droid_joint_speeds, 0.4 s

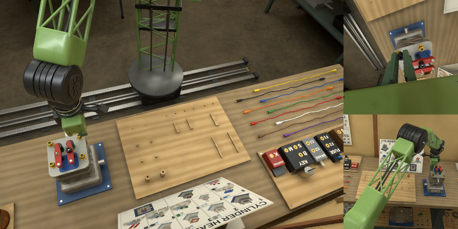R joints 14 56 71 0 53 -120, 1020 -247 239, 0 0 -100, 96 28 0, 13. Torso joints 853. Base. Camera 1339 -40 864, -53 9 -85, 4 100 9

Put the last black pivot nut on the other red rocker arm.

[0.07, 0.19, -0.56, -0.01, 0.35, -1.44, 1.00, 0.000, 0.000, 0.000, 0.000]
